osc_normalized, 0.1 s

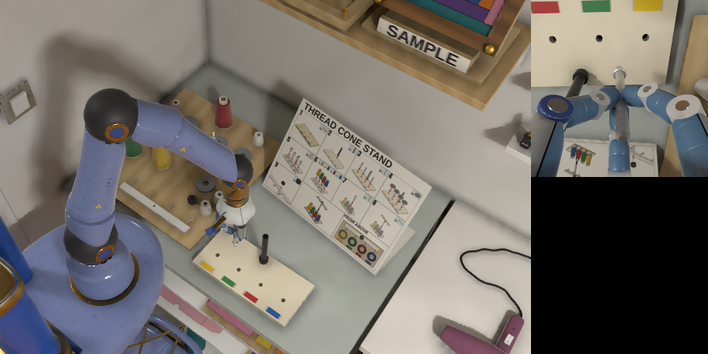R 339 -173 157, 0 1 -100, 52 86 1, 4, tips 0 -8 146, 9 5 146, -10 5 146. Base. Camera -275 -647 1439, 50 32 -80, 59 -81 4

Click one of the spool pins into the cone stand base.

[-0.032, -0.143, -0.019, 0.000, 0.000, 0.000, 0.98, 0.000, 0.000, 0.000, 0.000, 0.000, 0.000, 0.000, 0.000, 0.000, 0.000, 0.000, 0.000]
